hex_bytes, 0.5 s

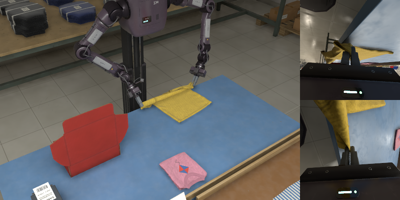R -69 1318 1714, 47 74 -48, 36 -66 -66, 2. L 302 1319 1961, -36 71 -61, 83 -6 -56, 3. Base. Camera 1350, -1 60 80, 100 1 0

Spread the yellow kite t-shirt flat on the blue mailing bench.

86FA617F8800800800FA66669B6743800800800F2B800800800
